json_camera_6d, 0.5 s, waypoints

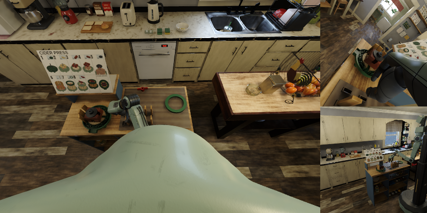R -287 53 833, -6 35 94, -99 -13 -1, 10, tips 20 36 149, 21 76 150, 8 53 89, -13 48 80. Base. Camera 1743, 0 -50 -87
{"arm": {"position": [-0.287, 0.053, 0.833], "rotation": [-0.122, 0.927, -0.354, -0.991, -0.134, -0.009], "gripper": 0.010, "thumb": [0.020, 0.036, 0.149], "index": [0.021, 0.076, 0.150], "middle": [0.008, 0.053, 0.089], "ring": [-0.013, 0.048, 0.080]}, "base": [0.000, 0.000, 0.000]}

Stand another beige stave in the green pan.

{"arm": {"position": [-0.249, 0.069, 0.840], "rotation": [-0.048, 0.938, -0.343, -0.998, -0.062, -0.032], "gripper": 0.010, "thumb": [0.020, 0.037, 0.149], "index": [0.021, 0.077, 0.150], "middle": [0.008, 0.053, 0.089], "ring": [-0.013, 0.048, 0.080]}, "base": [0.000, 0.000, 0.000]}
